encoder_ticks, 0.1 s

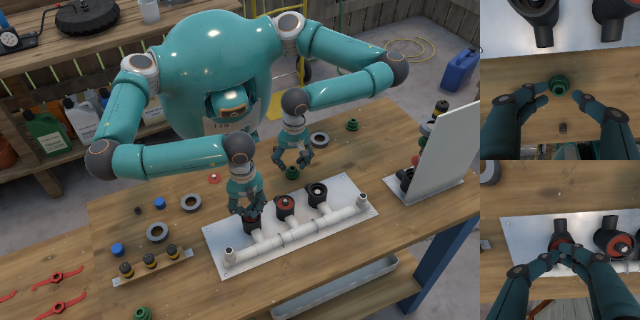R joints 100 51 -66 102 91 -93 -18, 484 -91 931, 2 1 -100, 0 100 1, 0, tips 0 -8 145, 12 6 146, -12 8 147. L joints 93 55 -65 127 -91 92 -5, 364 96 900, -1 -1 -100, -12 -99 1, 36, tips 0 27 145, 12 -26 146, -12 -26 147. Torso joints 432. Base. Camera 1012 -249 1725, -65 19 -73, 37 93 -9
3183,2627,1292,3205,3079,989,1848,0,0,-8,145,12,6,146,-12,8,147,3105,2675,1308,3497,1009,3099,1993,36,0,27,145,12,-26,146,-12,-26,147,432,0,0,2048

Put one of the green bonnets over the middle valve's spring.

3175,2627,1289,3207,3071,996,1848,0,0,0,141,12,1,144,-12,0,144,3089,2671,1290,3495,981,3084,1990,37,0,27,145,12,-27,146,-12,-26,147,432,0,0,2048
